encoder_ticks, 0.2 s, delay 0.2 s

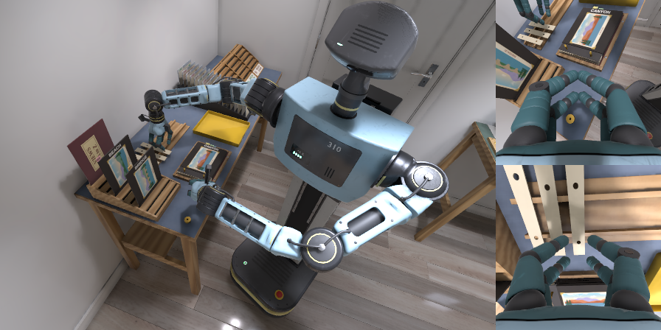R joints -46 50 50 90 -117 87 -50, 220 -633 868, 0 0 -100, -93 -36 0, 25, tips 19 -21 131, 19 21 131, -19 21 131, -19 -21 131. L joints 65 -12 -93 68 -77 47 -160, 292 -294 939, -36 -66 -66, -75 63 -23, 0, tips 19 6 130, 19 -7 131, -19 -6 130, -19 7 130. Torso joints 755. Base. Camera 638 140 1667, -56 -39 -73, -66 74 11
1525,2616,2617,3074,721,3036,1474,25,19,-21,131,19,21,131,-19,21,131,-19,-21,131,2785,1908,989,2826,1173,2579,228,0,19,6,130,19,-7,131,-19,-6,130,-19,7,130,755,0,0,2048

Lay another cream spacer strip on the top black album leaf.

1569,2661,2565,2980,736,3004,1430,26,19,-21,131,19,21,131,-19,21,131,-19,-21,131,2785,1908,989,2825,1174,2579,227,0,19,4,130,19,-4,129,-19,-2,129,-19,3,129,755,0,0,2048
